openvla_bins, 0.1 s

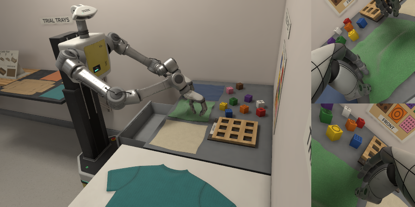R 246 49 1335, 12 88 46, 93 6 -37, 20, tips 16 32 134, 25 68 136, 7 69 135, -11 69 131. L 200 -55 1544, 10 88 47, -86 -17 49, 20, tips 16 -33 134, 25 -69 136, 7 -69 135, -11 -69 131. Base. Camera 1528, -11 -88 -47

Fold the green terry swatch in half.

121 127 131 127 129 127 50 128 128 128 128 128 128 128 128 128 128 128 128 135 128 125 128 128 128 49 128 128 128 128 128 128 128 128 128 128 128 128 128 128 128
